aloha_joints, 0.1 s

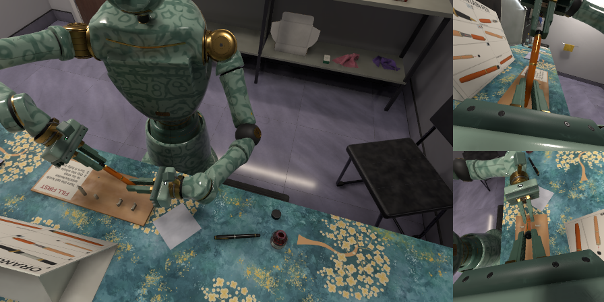R joints 126 38 -102 97 -74 67 127, 565 -64 962, 5 59 -81, 100 -8 0, 13. L joints 57 24 -39 83 -82 74 -94, 570 5 865, -5 -100 -9, -100 5 -2, 13. Torso joints 174. Base. Camera 969 280 1563, -62 0 -79, -4 100 3
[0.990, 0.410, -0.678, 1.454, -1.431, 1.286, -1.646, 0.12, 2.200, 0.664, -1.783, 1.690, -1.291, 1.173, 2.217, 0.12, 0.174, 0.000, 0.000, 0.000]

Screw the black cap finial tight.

[0.992, 0.411, -0.680, 1.454, -1.434, 1.286, -1.647, 0.00, 2.239, 0.655, -1.839, 1.688, -1.235, 1.130, 2.676, 0.08, 0.174, 0.000, 0.000, 0.000]
